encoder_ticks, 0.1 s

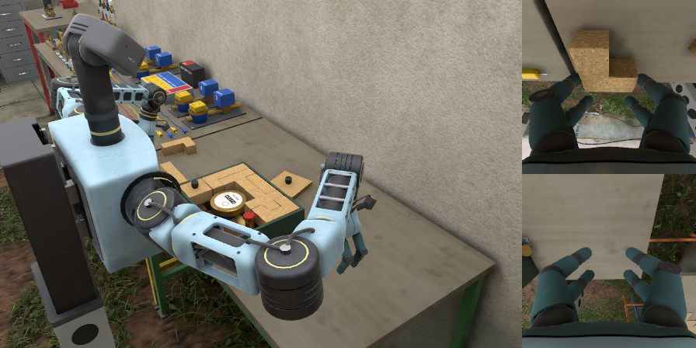R joints 119 78 -116 119 -83 90 -50, 402 -328 959, 0 0 -100, -1 -100 0, 44, tips 19 -31 131, 19 30 131, -19 30 131, -19 -31 131. L joints 91 94 -108 87 -92 97 -97, 267 579 847, -43 0 -90, 1 -100 0, 71, tips 19 43 131, 19 -43 131, -19 -32 131, -19 32 131. Torso joints 659. Base. Camera -143 -898 1660, 45 72 -53, 84 -55 -3
3407,2937,732,3399,1099,3073,1477,44,19,-31,131,19,30,131,-19,30,131,-19,-31,131,3080,3122,816,3036,997,3156,944,71,19,43,131,19,-43,131,-19,-32,131,-19,32,131,659,0,0,2048

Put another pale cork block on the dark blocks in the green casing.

3407,2938,732,3400,1099,3073,1476,45,19,-31,131,19,30,131,-19,30,131,-19,-30,131,3101,3140,854,3063,990,3213,953,56,19,38,131,19,-36,131,-19,-35,131,-19,35,131,659,0,0,2048
